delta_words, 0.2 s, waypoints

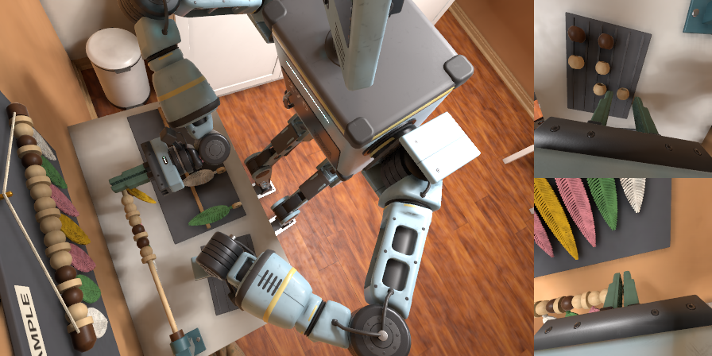R -182 685 235, -89 11 -44, -45 1 90, 5. L 35 868 93, 1 100 0, -96 1 -27, 36. Base. Camera 919, 17 92 36, 98 -19 0

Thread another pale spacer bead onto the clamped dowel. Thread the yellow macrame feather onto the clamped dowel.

R right 3 near 6 open 12 L right 1 down 1
